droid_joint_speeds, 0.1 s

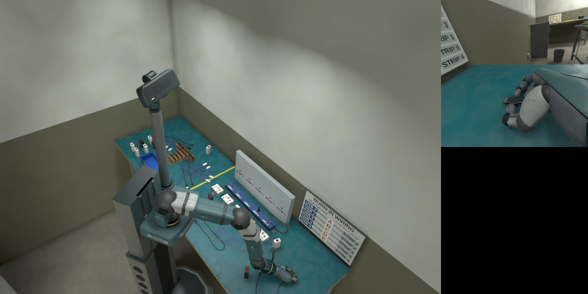R joints -14 91 77 -47 63, 681 188 -2, 40 65 -64, 85 -53 0, 9, tips 18 29 107, 19 62 108, 6 44 63. Torso joints 819. Base. Camera 638 -755 1617, -29 70 -65, 92 40 1

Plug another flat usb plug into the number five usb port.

[0.00, -0.09, 0.12, -0.03, 0.00, 0.84, -0.009, -0.065, 0.009, -0.012, 0.067, -0.001, 0.000, -0.001, 0.019, 0.000, 0.000, 0.000, 0.00]
